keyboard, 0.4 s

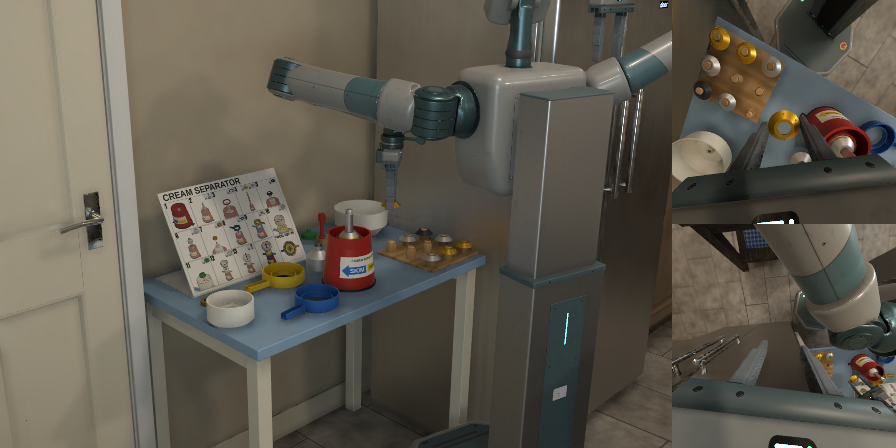R 745 265 2258, 0 100 -1, -86 0 -51, 60. L 163 690 2268, 0 100 0, -17 0 -99, 57. Base. Camera 883, 0 32 95, 100 0 0

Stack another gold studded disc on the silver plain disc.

L> a62 r35 s56 x4
